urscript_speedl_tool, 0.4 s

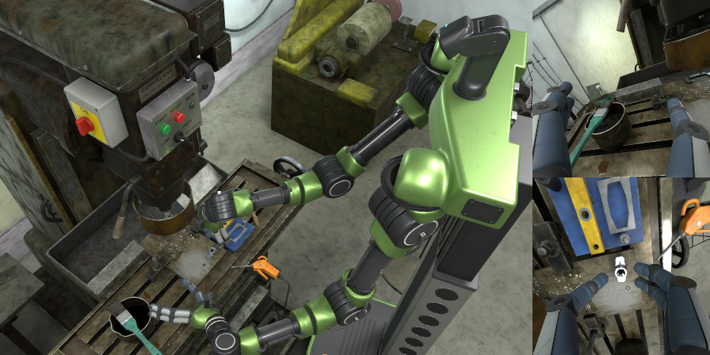R -159 1273 809, 4 100 -3, 74 -5 -67, 36, tips 0 -27 145, 12 26 147, -12 26 147. L -257 1202 575, -88 0 48, 43 44 79, 126, tips 0 75 145, 12 -74 147, -12 -74 147. Base. Camera 1355, 1 77 64, 100 -1 0

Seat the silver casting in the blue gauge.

speedl(in_tool([-0.020, -0.004, 0.064, 0.00, 0.00, 0.01]), a=5) # right
rq_move(182) # right
set_thumb([0.000, 0.000, 0.000]) # right
set_index([0.000, 0.000, 0.000]) # right
set_middle([0.000, 0.000, 0.000]) # right
speedl(in_tool([0.000, 0.000, 0.000, 0.00, 0.00, 0.00]), a=5) # left
rq_move(0) # left
set_thumb([0.000, 0.000, 0.000]) # left
set_index([0.000, 0.000, 0.000]) # left
set_middle([0.000, 0.000, 0.000]) # left
set_base([0.000, 0.000, 0.000])
